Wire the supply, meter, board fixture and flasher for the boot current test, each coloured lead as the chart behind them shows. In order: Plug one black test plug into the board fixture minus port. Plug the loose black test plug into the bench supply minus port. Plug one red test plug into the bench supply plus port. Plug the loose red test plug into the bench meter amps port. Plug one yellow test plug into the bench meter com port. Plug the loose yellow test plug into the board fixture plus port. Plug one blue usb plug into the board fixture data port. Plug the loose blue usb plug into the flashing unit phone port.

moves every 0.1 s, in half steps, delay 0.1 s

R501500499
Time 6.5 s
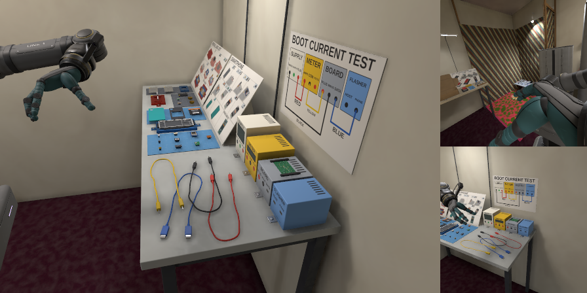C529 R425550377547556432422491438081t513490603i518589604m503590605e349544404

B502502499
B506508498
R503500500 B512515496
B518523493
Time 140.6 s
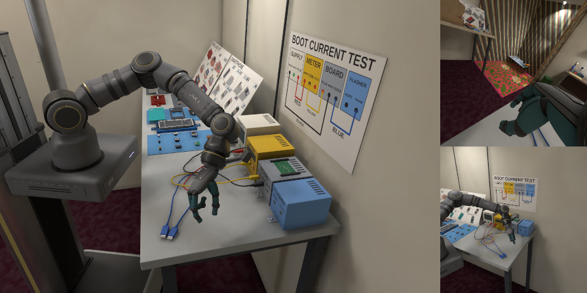C529 R493615375517593468417496444017t513519604i513560605m505536562e450551456

R441510524500580497500t501511498i501489498m500500499
R442510523500578497500t499493502i499507502m500500501
R448508520503572497500e511502471
R455508516503562497500e510498472
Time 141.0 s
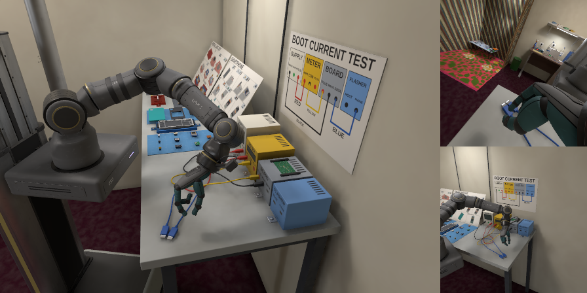C529 R483617379503593464401499490004t513527603i514551604m505536562e452554453

R465506512501546499500e507496478
R476504506501532499500t500499500
R487502504
hold
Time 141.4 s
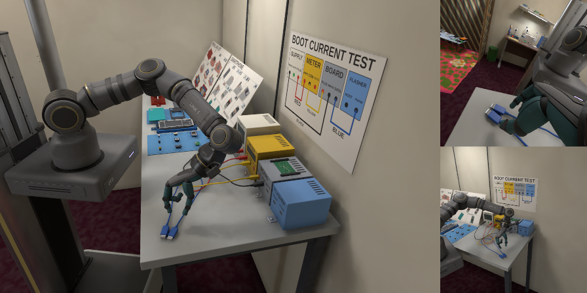C529 R476618382493593465402500521016t512520604i513559605m505536562e453554449

R497500500501502501500
hold
hold
R503510492
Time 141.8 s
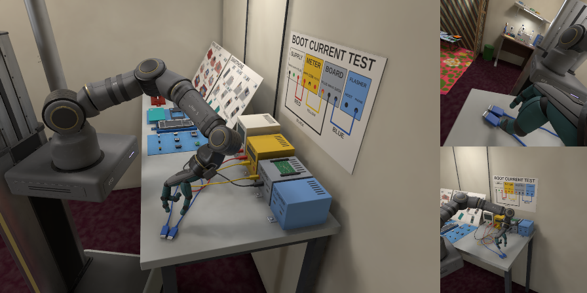C529 R475618382491594466403500525016t512520604i513559605m505536562e454554449

R505522482
R507536475
R507544472
R502542479
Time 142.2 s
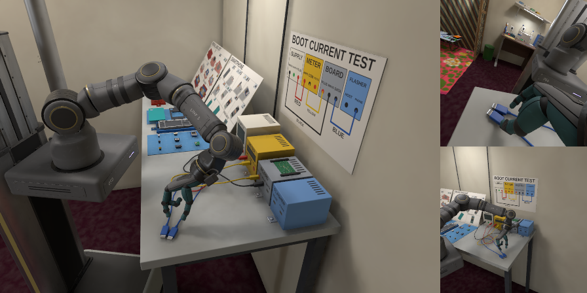C529 R475622379491594466403500525016t512520604i513559605m505536562e455556446

R499534487
R492522497
R484510503
R478502506
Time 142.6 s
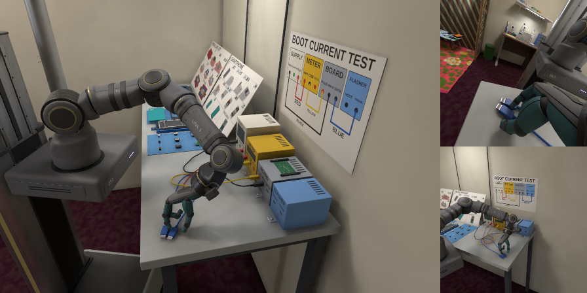C529 R475628377491594466403500525016t512520604i513559605m505536562e457560444

R480498505
R493496498
R506496495
R510498493
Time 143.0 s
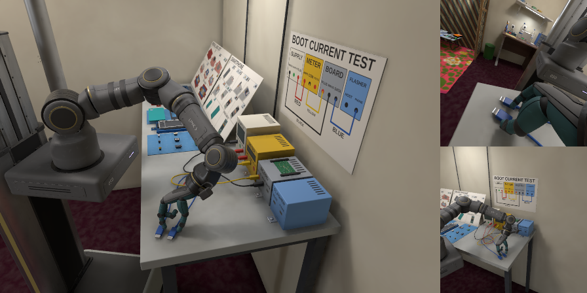C529 R472629378491594466403500524016t512520604i513559605m505536562e456559446

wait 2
R500498500
hold
R500500500
R501506499
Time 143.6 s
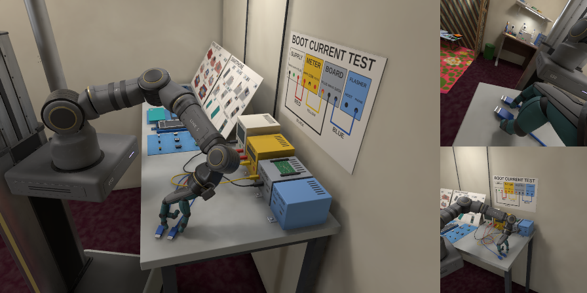C529 R474628377491594466403500525016t512520604i513559605m505536562e456560445

R504510499
R503514497
R501512499
R501508499
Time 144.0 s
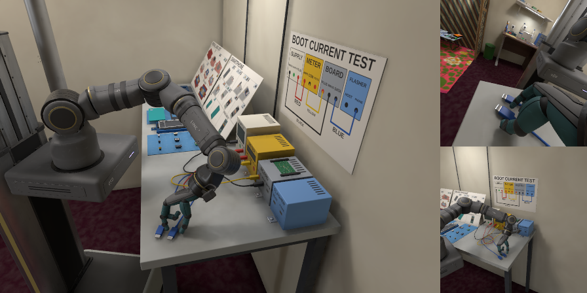C529 R474630377491594466403500525016t512520604i513559605m505536562e456561445

R500504500
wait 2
Rt500502500i500497500
Rt500504500i500495500
hold
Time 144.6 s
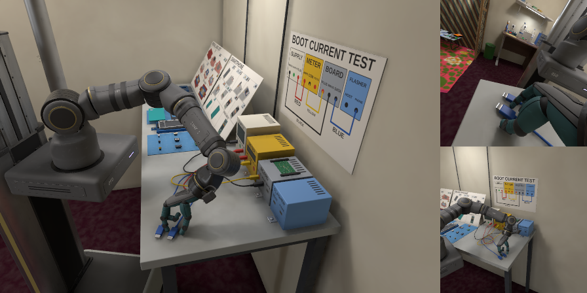C529 R474630377492594466403500524015t513520604i513558605m505536562e457561445

Rt500505500i500494500
Rt499504500i500494500
Rt499504500i500494500
Rt500504500i501493499
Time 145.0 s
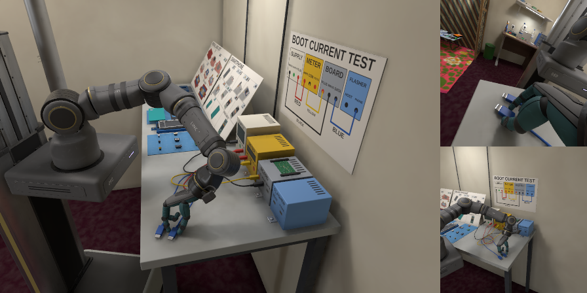C529 R474630377491594466403500525008t513525604i513553606m505536562e457561445

Rt500506498i501491497
Rt502520492i504477490m500500498
Rt504532484i507467481m500500497
R501500499t505536480i508465477
